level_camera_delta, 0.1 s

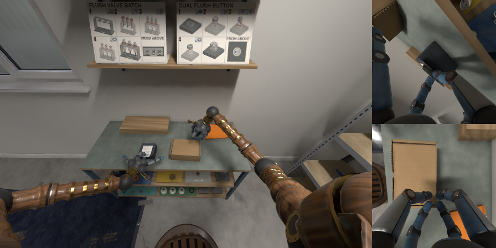R 79 762 649, -33 94 11, 72 17 68, 19, tips 0 -19 179, 20 0 178, 0 19 179, -19 0 179. L -316 829 507, 3 50 87, -2 87 -50, 0, tips 0 8 180, 144 0 159, 0 -10 179, -146 0 157. Base. Camera 917, 0 69 72, 100 0 0

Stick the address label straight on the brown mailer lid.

R500500500500500500501i500500500m500500500r500500500 L500478511500500500500t500489492i495500504m500515489r507500506 B500500500
